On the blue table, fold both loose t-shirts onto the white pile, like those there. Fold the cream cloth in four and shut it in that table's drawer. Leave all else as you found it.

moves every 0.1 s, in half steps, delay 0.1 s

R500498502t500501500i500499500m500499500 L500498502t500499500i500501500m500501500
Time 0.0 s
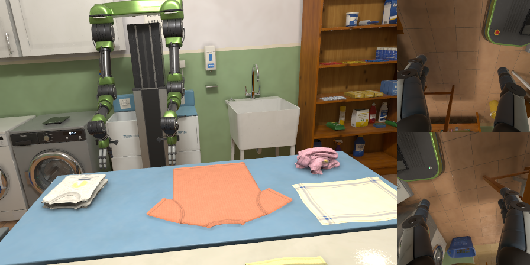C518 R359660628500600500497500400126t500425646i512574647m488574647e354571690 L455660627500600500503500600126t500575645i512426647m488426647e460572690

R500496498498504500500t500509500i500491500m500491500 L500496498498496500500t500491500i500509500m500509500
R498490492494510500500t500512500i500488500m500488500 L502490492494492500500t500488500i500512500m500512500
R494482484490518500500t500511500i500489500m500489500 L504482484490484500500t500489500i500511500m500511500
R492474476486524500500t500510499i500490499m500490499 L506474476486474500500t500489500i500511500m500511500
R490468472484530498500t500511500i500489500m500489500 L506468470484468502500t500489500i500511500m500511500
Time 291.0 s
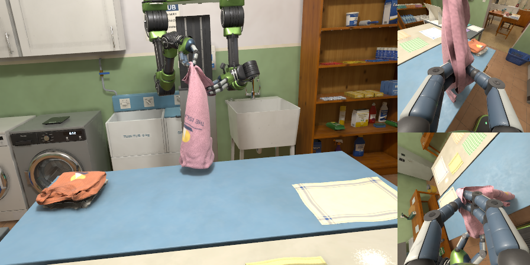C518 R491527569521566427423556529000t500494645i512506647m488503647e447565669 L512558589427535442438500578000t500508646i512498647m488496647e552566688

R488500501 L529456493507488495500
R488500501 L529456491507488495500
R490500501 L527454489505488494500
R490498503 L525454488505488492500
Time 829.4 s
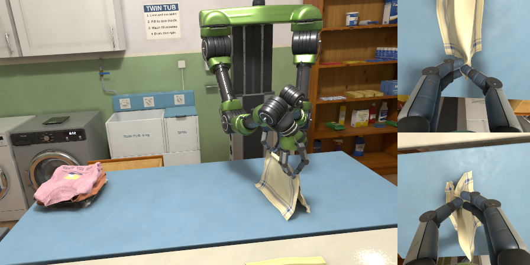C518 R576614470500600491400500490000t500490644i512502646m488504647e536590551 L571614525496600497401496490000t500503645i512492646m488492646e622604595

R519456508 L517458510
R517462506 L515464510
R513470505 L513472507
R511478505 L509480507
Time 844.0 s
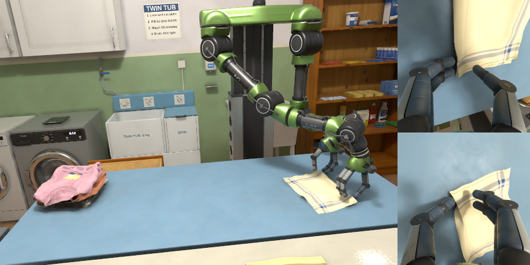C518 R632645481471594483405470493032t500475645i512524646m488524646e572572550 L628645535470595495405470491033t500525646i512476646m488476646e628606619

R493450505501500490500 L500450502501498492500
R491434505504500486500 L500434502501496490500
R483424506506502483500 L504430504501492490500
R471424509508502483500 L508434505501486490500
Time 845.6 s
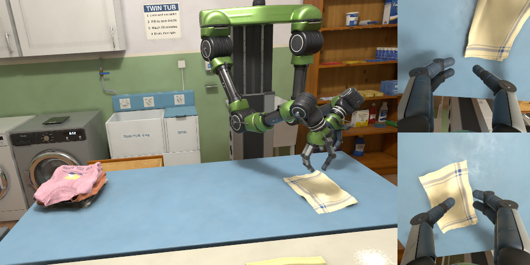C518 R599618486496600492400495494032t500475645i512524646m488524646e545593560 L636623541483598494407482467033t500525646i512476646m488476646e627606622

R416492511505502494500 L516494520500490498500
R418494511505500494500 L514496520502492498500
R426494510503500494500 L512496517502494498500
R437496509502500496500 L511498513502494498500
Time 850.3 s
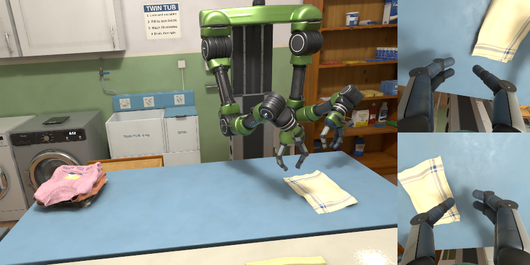C518 R579617488501600494400501495032t500475645i512524646m488524646e535597564 L640622545486599494410484460033t500525646i512476646m488476646e624606624

hold
hold
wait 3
B499500498
B494497489
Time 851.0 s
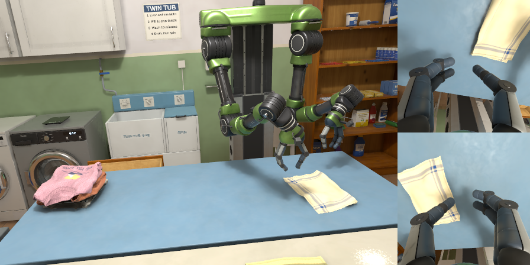C518 R579617488501600494400501495032t500475645i512524646m488524646e535597565 L640622545486599494409484460033t500525646i512476646m488476646e624606624

B484491473
B473485456
B466482444
B462480438
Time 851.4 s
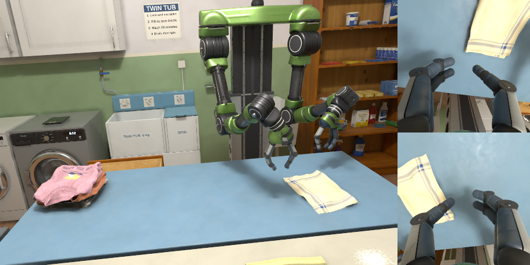C518 R561617495500600495400500504032t500475645i512524646m488524646e521597580 L627622547485599495406484469033t500525646i512476646m488476646e617606628

B462480438
B466482444
B473486455
B483491472
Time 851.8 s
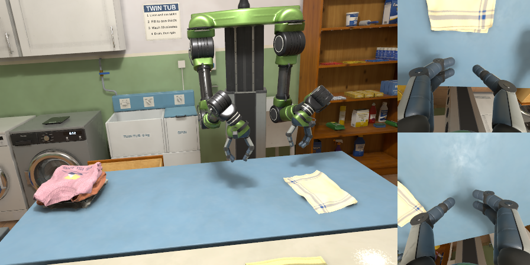C518 R528616517500600494402501522032t500475645i512524646m488524646e505597603 L602621555485599497402485486033t500525646i512476646m488476646e608606635

B494497488
B501499494
B502499489
B502497480
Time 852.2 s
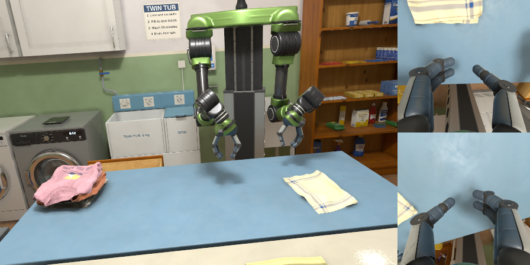C518 R522617520499600494403501526032t500475645i512524646m488524646e503597606 L597622556484599498402484491033t500525646i512476646m488476646e607606634

B502495471
B502494464
B502493457
B503492450
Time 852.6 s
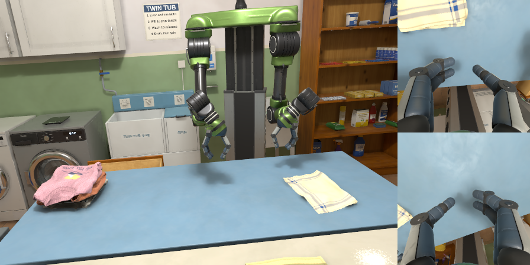C518 R507617524499600494406501535032t500475645i512524646m488524646e496597613 L585622553484599500401484500033t500525646i512476646m488476646e602606630

B503491443
B503490437
B504489433
B504489428
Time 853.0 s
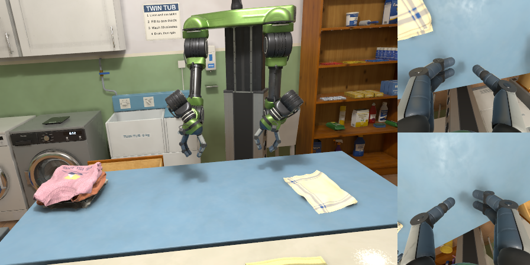C518 R481617535498600495414500551032t500475645i512524646m488524646e484597625 L563622549485599503403484517033t500525646i512476646m488476646e592606622

B504488424
B504488421
B505487419
B505487418
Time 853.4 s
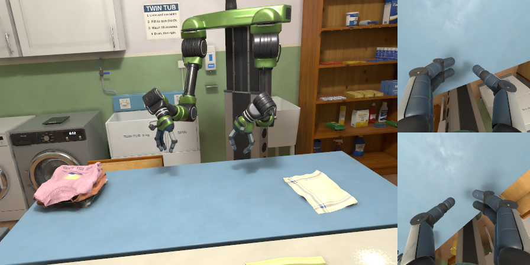C518 R450617556497600496428501569032t500475645i512524646m488524646e474597643 L533622551486599506409484539033t500525646i512476646m488476646e578606615

B505487417
B504487417
B504487417
B504487419
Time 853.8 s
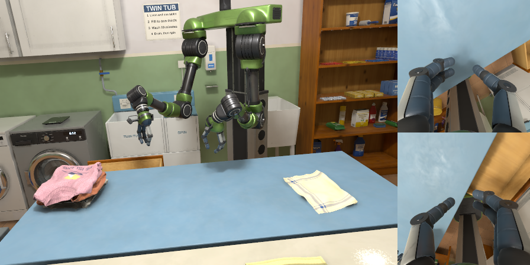C518 R423617586496600497447501585032t500475645i512524646m488524646e468597665 L502622561488599510422484561033t500525646i512476646m488476646e562606612

B504488422
B504488425
B504489429
B504490434
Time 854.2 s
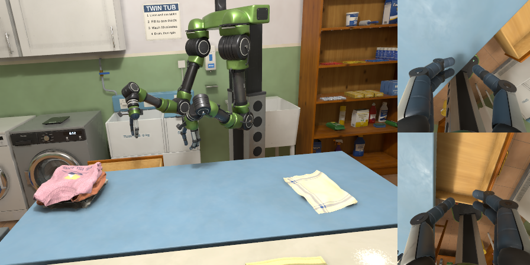C518 R405617620495600498469501595032t500475645i512524646m488524646e468597685 L477622577490599512438485577033t500525646i512476646m488476646e547606612

B504490439
B503491444
B503492451
B503494458
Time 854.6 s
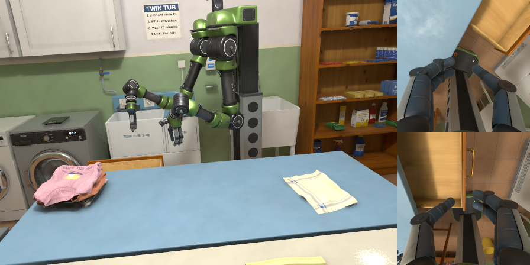C518 R397617648495600499486501599032t500475645i512524646m488524646e470597700 L460622593493599514453485587033t500525646i512476646m488476646e536606615

B502495465
B501496472
B501497480
B501498488
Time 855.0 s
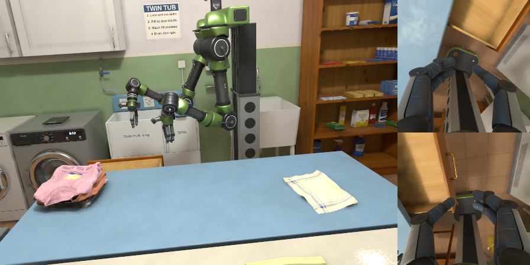C518 R395617664494600499496501600032t500475645i512524646m488524646e472597708 L452622603494599514462485591033t500525646i512476646m488476646e530606617

hold
L502500500
hold
hold
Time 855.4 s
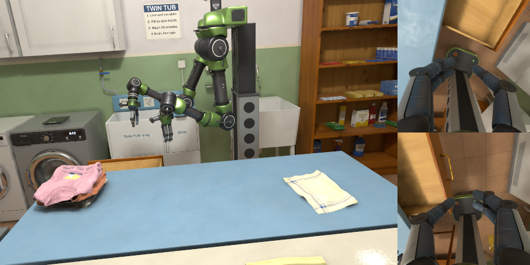C518 R395617666494600499497501600032t500475645i512524646m488524646e473597708 L451622604494599514463484592033t500525646i512476646m488476646e530606617

hold
hold
R503508490t500493500i500506500m500507500
R503518478t500491500i500509500m500509500
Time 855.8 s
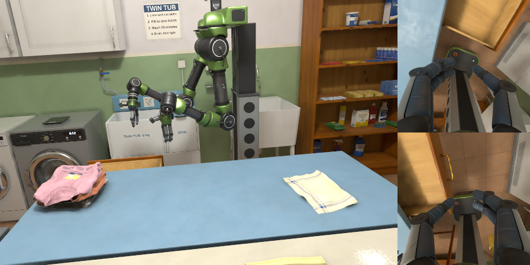C518 R395617666494600499497501600034t500474645i512525646m488525646e473597708 L451622604494599514463484592033t500525646i512476646m488476646e530606617

R504532462500498500500
R503544450
R503556444500496500500
R504562442500496500500
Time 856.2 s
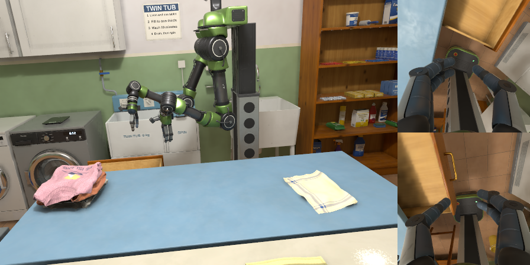C518 R395623659495600499496500600050t500466645i512533646m488533646e473597706 L451622604494599514463484592033t500525646i512476646m488476646e530606617

R503566446500496500500
R503568450500496500500
R501572454500496500500
R500576460
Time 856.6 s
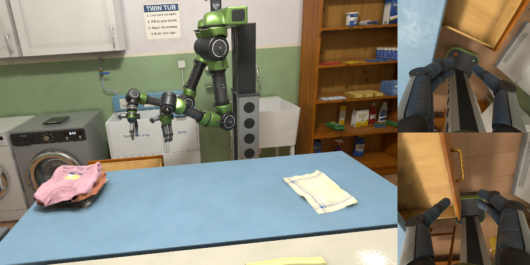C518 R395635650495600500494500600050t500466645i512533646m488533646e474597703 L451622604494599514463484592033t500525646i512476646m488476646e530606617

R500578464
R500578470500498502500
R501570478
R501560484
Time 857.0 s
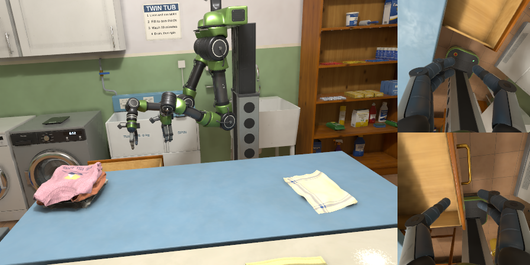C518 R395647645495600500493499600050t500466645i512533646m488533646e473596701 L451622604494599514463484592033t500525646i512476646m488476646e530606617

R503546490
R500534494
R502520498
R502510500
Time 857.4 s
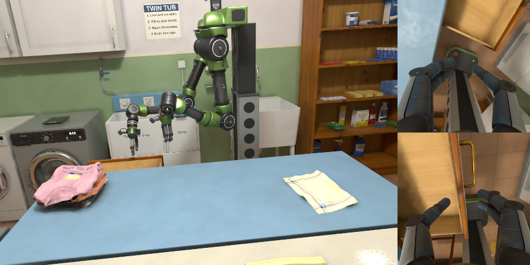C518 R395654643495600500493499600050t500466645i512533646m488533646e473596701 L451622604494599514463484592033t500525646i512476646m488476646e530606617

hold
hold
hold
R502500502
R502504502
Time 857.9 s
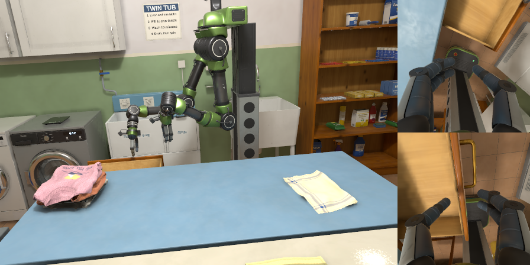C518 R395654643495600500493500600050t500466645i512533646m488533646e473596701 L451622604494599514463484592033t500525646i512476646m488476646e530606617

R502508502
R502512502
R502514500
R500514500498498500500
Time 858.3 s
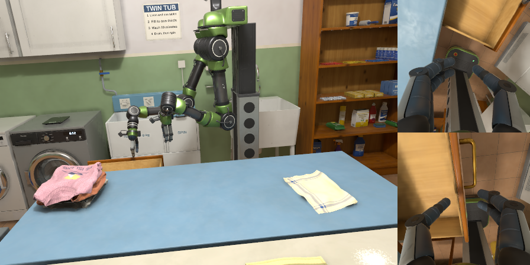C518 R395656643495600500493500600050t500466645i512533646m488533646e473596701 L451622604494599514463484592033t500525646i512476646m488476646e530606617

R500514500
R500514502
R502514502500500500500
R502514502
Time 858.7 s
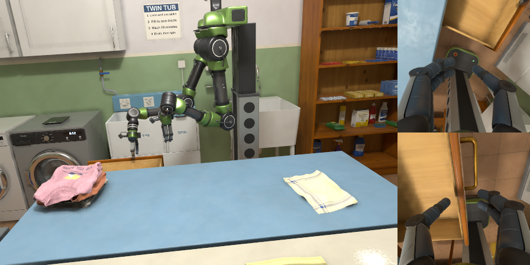C518 R395659643495600499492500600050t500466645i512533646m488533646e473596701 L451622604494599514463484592033t500525646i512476646m488476646e530606617

R502514502
R502514500
R502514500
R502514500
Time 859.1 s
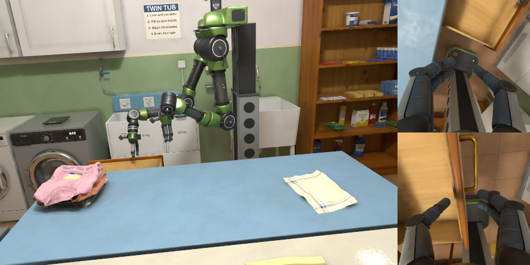C518 R395661643495600499492500600050t500466645i512533646m488533646e473596701 L451622604494599514463484592033t500525646i512476646m488476646e530606617

R502514502
R502514502
hold
hold
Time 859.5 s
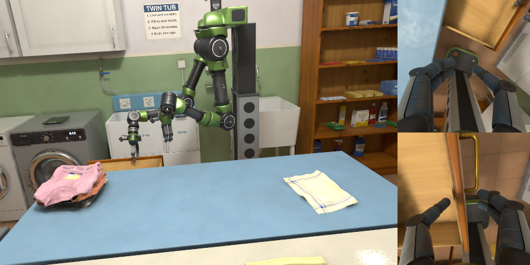C518 R395664643495600500492500600050t500466645i512533646m488533646e472596701 L451622604494599514463484592033t500525646i512476646m488476646e530606617

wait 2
R502500502
R502500506
R501500510
R501498514
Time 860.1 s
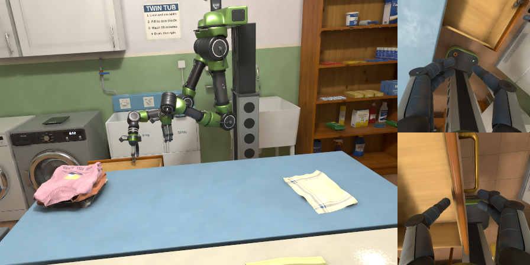C518 R395664644495600499492500600050t500466645i512533646m488533646e472596701 L451622604494599514463484592033t500525646i512476646m488476646e530606617

R501498514
R501498516
R501498516
R501498516
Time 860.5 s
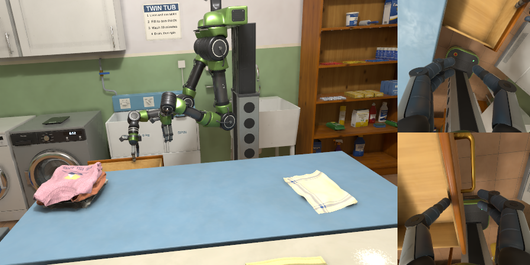C518 R395664646495600499492500600051t500465645i512533646m488533646e473596702 L451622604494599514463484592033t500525646i512476646m488476646e530606617

R501500516
R501502518
R501502518
R501502520
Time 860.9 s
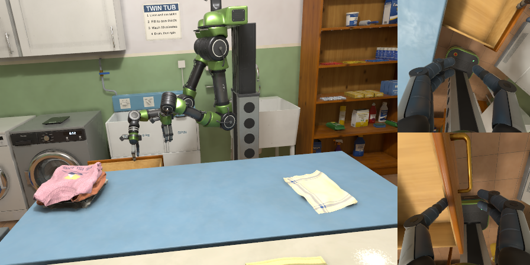C518 R395664648495600499492501600053t500463645i512533646m488533646e474597703 L451622604494599514463484592033t500525646i512476646m488476646e530606617

R501502520t500504500
R501502520
R501502520t500505500
R501502520t500506500
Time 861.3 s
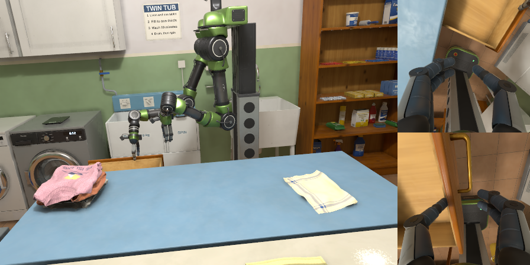C518 R394663651495600499492501600053t500463645i512533646m488533646e474597704 L451622604494599514463484592033t500525646i512476646m488476646e530606617

R501502520
R501502520
R501502520t500505500
R501502518
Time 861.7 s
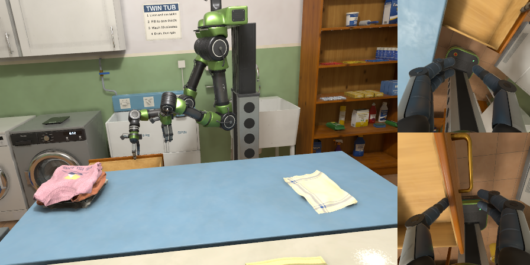C518 R394663653495600499492501600050t500466645i512533646m488533646e475598705 L451622604494599514463484592033t500525646i512476646m488476646e530606617

R501502518
R501502518
R501502520t500504500
R501502520
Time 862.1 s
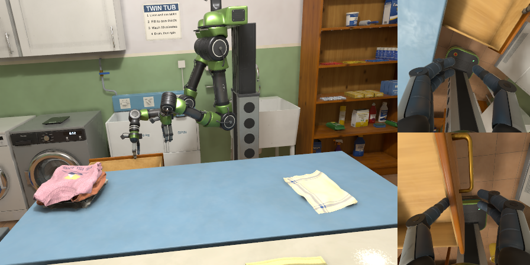C518 R394663655495600499492501600050t500466646i512533646m488533646e475598706 L451622604494599514463484592033t500525646i512476646m488476646e530606617

R499502520
R499502520
R501502520t500503500
R501502520
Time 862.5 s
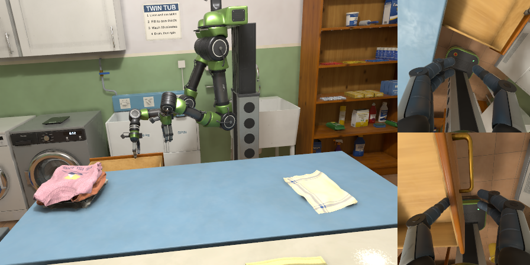C518 R394663658495600499492501600049t500467646i512533646m488533646e475598707 L451622604494599514463484592033t500525646i512476646m488476646e530606617

R501502520
R501502520t500503500
R501502520
R501502518
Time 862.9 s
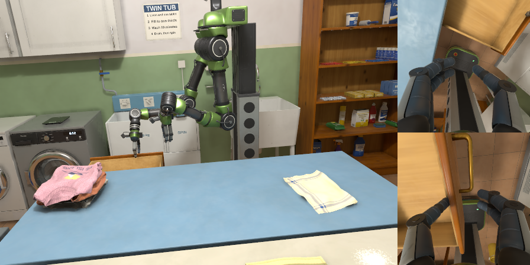C518 R394663661495600499492501600050t500466646i512533646m488533646e476599708 L451622604494599514463484592033t500525646i512476646m488476646e530606617

R501504518t500503499
R501504518
R501504520
R501502520
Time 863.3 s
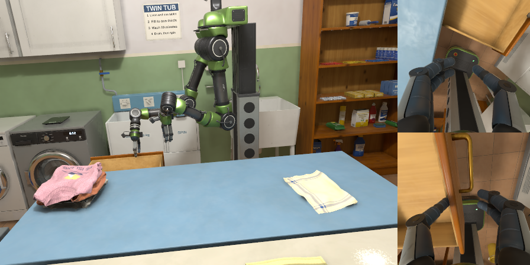C518 R393663663495600499492501600050t500466645i512533646m488533646e476599709 L451622604494599514463484592033t500525646i512476646m488476646e530606617

R501502520
R501502520
R501502518
R501502518
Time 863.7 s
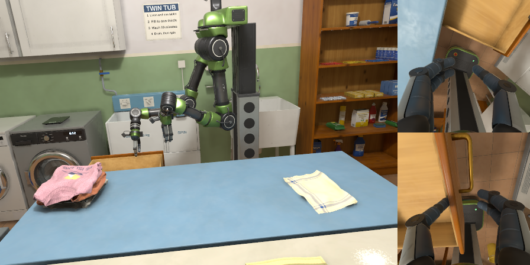C518 R393663666495600499492501600050t500466645i512533646m488533646e477599710 L451622604494599514463484592033t500525646i512476646m488476646e530606617

R501502516
R501502514
R501502512t500502500
Rt500503500
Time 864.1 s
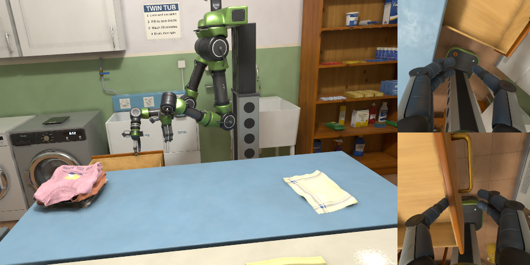C518 R393663667495600499492501600052t500464645i512533646m488533646e477599710 L451622604494599514463484592033t500525646i512476646m488476646e530606617

Rt500504500
hold
Rt500506499
hold
Rt500507499
R502498502t500502500 Lt500505499i500495500m500495500
R502486498t500507499i500495500m500496500
R501468490502500500500t500516497i500488498m500489498 L500498504t500504500i500496500m500496500
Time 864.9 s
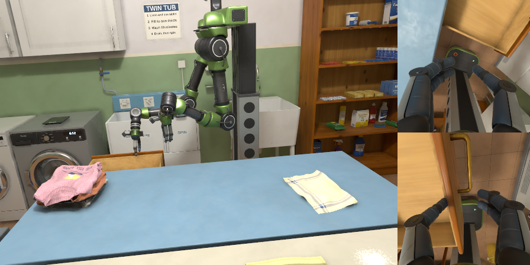C518 R393663667495600499492501600053t500463646i512533646m488533646e477599711 L451622604494599514463484592037t500527645i512474646m488474646e530606617

R493446482502498498500t500526493i500481496m500481496 L496498508498504502500
R482430475t500527491i500482495m500482495 L487498513496506504500
R469424476502496496500t500498502i500506502m500505502 L477498523494508504500
R459424477502496496500t500486505 L464498532494508506500
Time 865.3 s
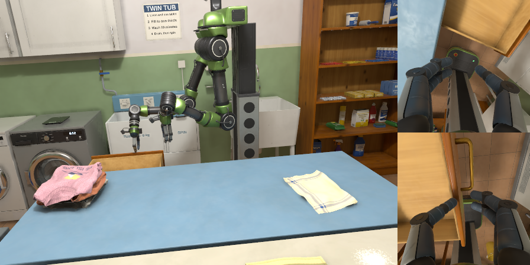C518 R391655665496600500491500600011t500487639i512515643m488516643e474598709 L450622605493599513465485592042t500530646i512471646m488471646e529606616

R451426479502494496500t500483506 L453498541494508506500
R449430481500494496500 L447500547494508506500
R449432483500494496500 L443500555494508506500
R455438483500496496500 L440498558494508506500
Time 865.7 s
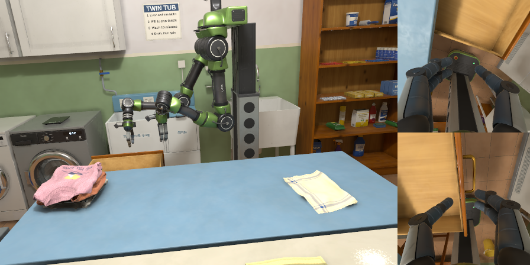C518 R384644661498600501488499599041t500470646i512529647m488528647e464592705 L442622611492599510469488594042t500530646i512471646m488471646e525606613

R463446484500496496500 L440500564494508506500
R473454484500498496500 L440500566494510506500
R481462485500500496500 L444502569494510506500
R485466485500500496500 L446502571494508506500
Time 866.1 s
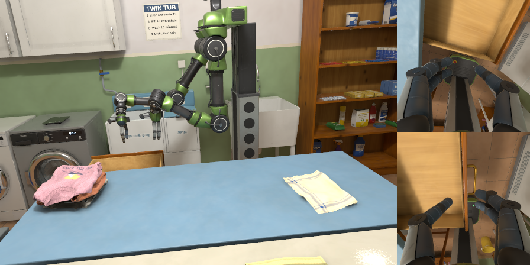C518 R378636658501600501486499599042t500470646i512529647m488529647e456587702 L432622621490599506474491596042t500530646i512471646m488471646e518607611

R489468485500500496500 L447504573494508508500
R489472487 L449506575494508506500
R491474487500500496500 L451506575494508506500
R493478490 L451508575496508506500
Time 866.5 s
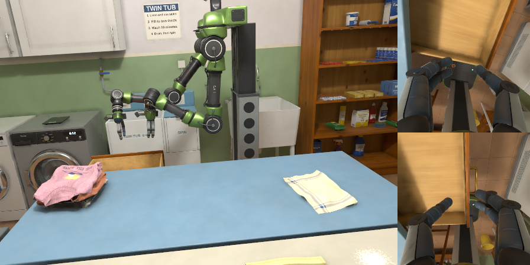C518 R376631656503600501486499599042t500470646i512529647m488529647e453583701 L423623632487599503479495598042t500530646i512471646m488471646e511606611

R493480490500502498500 L453508577496508506500
R497484492500502498500 L455510577496508506500
R497486492 L457510579496508506500
R498488494500500498500 L461510576496506504500
